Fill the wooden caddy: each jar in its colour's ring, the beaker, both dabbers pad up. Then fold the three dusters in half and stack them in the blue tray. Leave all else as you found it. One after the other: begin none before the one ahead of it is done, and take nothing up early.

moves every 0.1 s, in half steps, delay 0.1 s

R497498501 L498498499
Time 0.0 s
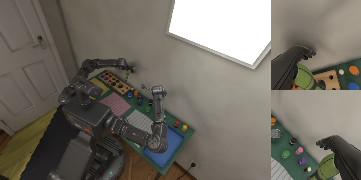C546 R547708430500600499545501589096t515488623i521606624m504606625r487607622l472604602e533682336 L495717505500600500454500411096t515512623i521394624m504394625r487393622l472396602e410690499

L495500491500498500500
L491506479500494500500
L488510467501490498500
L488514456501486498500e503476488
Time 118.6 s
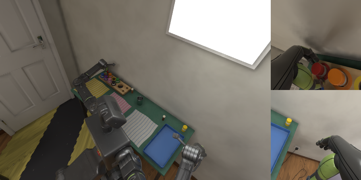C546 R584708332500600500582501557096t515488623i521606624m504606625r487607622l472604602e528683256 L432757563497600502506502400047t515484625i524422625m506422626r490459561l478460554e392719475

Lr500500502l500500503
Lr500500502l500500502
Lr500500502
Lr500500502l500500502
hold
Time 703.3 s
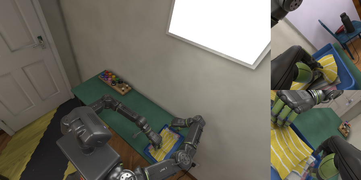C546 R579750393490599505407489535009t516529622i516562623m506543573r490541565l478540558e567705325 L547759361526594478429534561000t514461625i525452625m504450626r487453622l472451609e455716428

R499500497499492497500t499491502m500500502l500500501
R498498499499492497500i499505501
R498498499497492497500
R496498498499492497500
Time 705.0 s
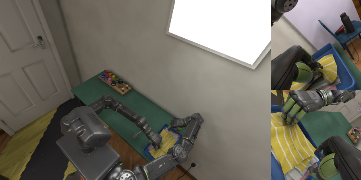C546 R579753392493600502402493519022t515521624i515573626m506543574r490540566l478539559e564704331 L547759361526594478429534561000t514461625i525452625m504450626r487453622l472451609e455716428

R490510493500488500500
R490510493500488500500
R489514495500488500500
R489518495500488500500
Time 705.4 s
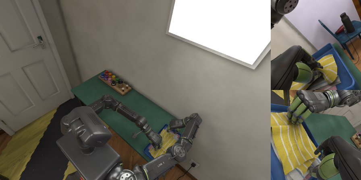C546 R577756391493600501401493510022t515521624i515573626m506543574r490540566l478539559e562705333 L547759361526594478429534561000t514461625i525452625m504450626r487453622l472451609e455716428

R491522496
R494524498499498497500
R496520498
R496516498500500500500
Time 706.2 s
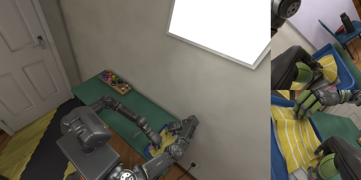C546 R576764391493600501400493505022t515521624i515573626m506543574r490540566l478539559e561709335 L547759361526594478429534561000t514461625i525452625m504450626r487453622l472451609e455716428

hold
R496498498t500499500
R496500498
R496504498
R496506498
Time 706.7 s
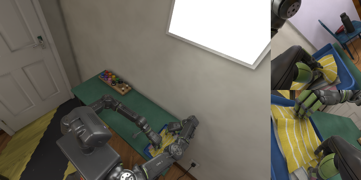C546 R576765391493600501400493505023t515521624i515573626m506543574r490540566l478539559e560709335 L547759361526594478429534561000t514461625i525452625m504450626r487453622l472451609e455716428

R496506498
R496504498
Ri500500499
hold
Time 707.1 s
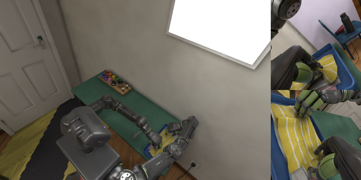C546 R577765391493600501400493505023t515521624i515573625m506543574r490540566l478539559e560709335 L547759361526594478429534561000t514461625i525452625m504450626r487453622l472451609e455716428

hold
Rt500499500
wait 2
R494502500499502497500t500495500i500503500
R491502501500508496500i500503501
R492502499500512496500t500494501i500504501
R494502500499512497500t499495501
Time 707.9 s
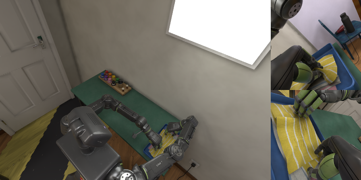C546 R576766391496600501401496509026t515518624i515575625m506543574r490540566l478539559e563710331 L547759361526594478429534561000t514461625i525452625m504450626r487453622l472451609e455716428

R495502502500512500500t500493500i500505500
R496502500500512500500i499505500
R496502500500510500500t500492500i499507500
R496502500500510500500
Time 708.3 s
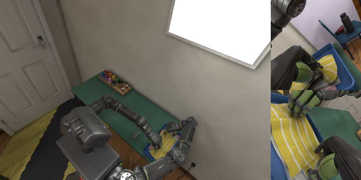C546 R575766392497600501402497517031t514515624i515579625m506543574r490540566l478539559e564711328 L547759361526594478429534561000t514461625i525452625m504450626r487453622l472451609e455716428

R497502501500510500500t501492500i500506500
R497502501500510500500t501492500
R496502500500510500500t502492500i500504500
R496502500499508502500t501493500
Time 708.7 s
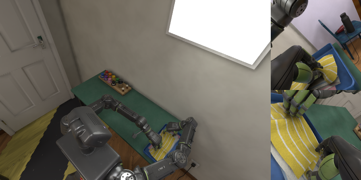C546 R575766392497600501403497524040t515509624i515585626m506543574r490540566l478539559e565712325 L547759361526594478429534561000t514461625i525452625m504450626r487453622l472451609e455716428

R497502501501508503500t501493500i500503500
R497502501502508501500t501499500i500500499
R496502498500508500500t500499500i500499500
R496504500499508502500t500505500i500496500
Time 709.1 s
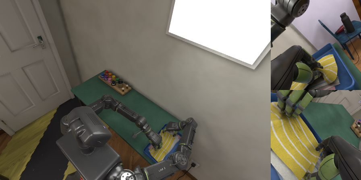C546 R574766393497600501405497530045t515505624i515587625m506543574r490540566l478539559e566713323 L547759361526594478429534561000t514461625i525452625m504450626r487453622l472451609e455716428

R496502500499506502500i500497500
R496502500501506503500t501503500i500500501
R495504502501506503500t501499500i500505500
R493502501499506502500t500498500i500505500
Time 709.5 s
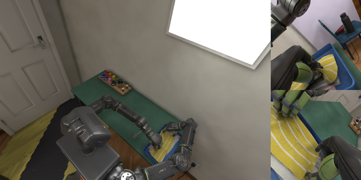C546 R574766393496600502406496534043t515506624i515585626m506543574r490540566l478539559e566713322 L547759360526594478429534561000t514461625i525452625m504450626r487453622l472451609e455716428

R493502501500504500500t500496500i500505499
Ri500503500
Rt501497501i500503500
hold
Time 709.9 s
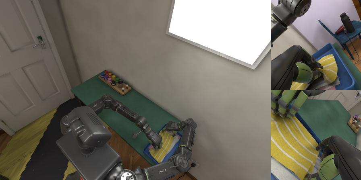C546 R574766394497600501407497536049t514503624i515590625m506543574r490540566l478539559e566713322 L547759361526594478429534561000t514461625i525452625m504450626r487453622l472451609e455716428

Ri500502500
R499504497t501498500i500502500
Ri499500500
Rt501506500i500492500m500500498r500501499l501500499
Rt501514500i501484500m500500497r500500497l501500497
Rt501519499i501481499m500500497
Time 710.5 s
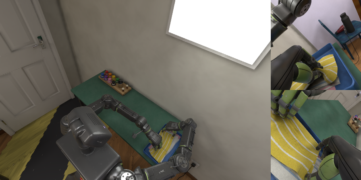C546 R574766394497600502407497536046t515504625i515586626m506543573r490540565l479540559e566713321 L547759361526594478429534561000t514461625i525452625m504450626r487453622l472451609e455716428

Rt501516499i501488499m500500497r500500497
Rt501512499i500492499m500500497r500500497l500500498
R496504500m500500497r500500497l500500498
Ri500497500m500500497r500500497l500500498
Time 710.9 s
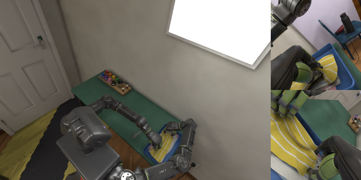C546 R574766393497600502407497536024t515518624i516570625m506543569r491540561l479540555e566713321 L547759360526594478429534561000t514461625i525452625m504450626r487453622l472451609e455716428

Rm500500497r500501498l500501498
Rt500503500i499499500m500501499r499502500l500501499
Rm500500501l500500501
Ri500499500m500500502r500500502
Rt500498500i500504500m500500502r500500502
